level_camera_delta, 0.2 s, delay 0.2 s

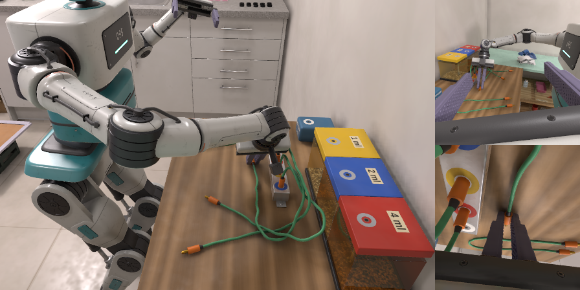R 108 586 755, -6 82 57, -99 0 -10, 12. L -67 297 1147, 10 7 -99, -96 -24 -12, 128. Base. Camera 603, 1 58 82, 100 -1 0

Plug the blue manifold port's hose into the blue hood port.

R507446488499498496488 L500500500 B500500500
